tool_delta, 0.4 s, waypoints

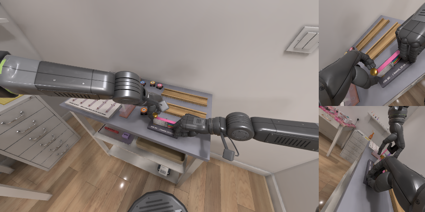R 87 415 243, -40 91 15, -85 -42 32, 0, tips 15 41 121, 24 48 124, 6 49 125, -10 43 56, -22 42 51. L -15 361 309, 0 100 0, -52 0 -85, 27, tips 16 -26 125, 24 -68 126, 6 -68 125, -10 -40 66, -21 -39 60. Base. Head -8 38. Camera 448, 1 71 71, 100 -2 0

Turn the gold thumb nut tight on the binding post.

R500499501500500500500t500500500i499499500m500498498r499499500l500500500 L500498499500500394501t500500500i500500500r500499499l500500499 B500500500 E500500
